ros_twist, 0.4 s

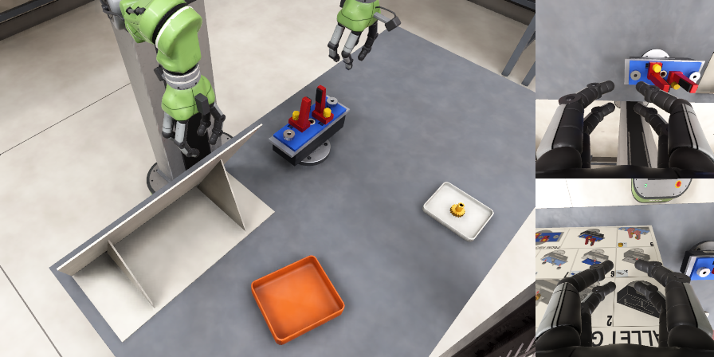R 456 -304 215, 5 0 -100, 0 100 0, 29, tips 18 -23 146, 18 22 147, -18 22 147, -18 -22 147. L 519 98 241, -5 0 -100, 0 -100 0, 29, tips 18 23 147, 18 -22 147, -18 -22 147, -18 22 147. Base. Camera 948 -606 828, -42 43 -80, 71 70 1

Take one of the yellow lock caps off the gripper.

right_twist: {linear: {x: -0.003, y: 0.007, z: 0.003}, angular: {x: -0.01, y: -0.01, z: 0.00}}
right_gripper: {position: 0.030}
right_thumb: {thumb_x: 0.000, thumb_y: 0.000, thumb_z: 0.000}
right_index: {index_x: 0.000, index_y: 0.000, index_z: 0.000}
right_middle: {middle_x: 0.000, middle_y: 0.000, middle_z: 0.000}
right_ring: {ring_x: 0.000, ring_y: 0.000, ring_z: 0.000}
left_twist: {linear: {x: -0.003, y: 0.007, z: 0.001}, angular: {x: -0.01, y: -0.01, z: 0.00}}
left_gripper: {position: 0.029}
left_thumb: {thumb_x: 0.000, thumb_y: 0.000, thumb_z: 0.000}
left_index: {index_x: 0.000, index_y: 0.000, index_z: 0.000}
left_middle: {middle_x: 0.000, middle_y: 0.000, middle_z: 0.000}
left_ring: {ring_x: 0.000, ring_y: 0.000, ring_z: 0.000}
cmd_vel: {linear: {x: -0.001, y: 0.003}, angular: {z: 0.000}}
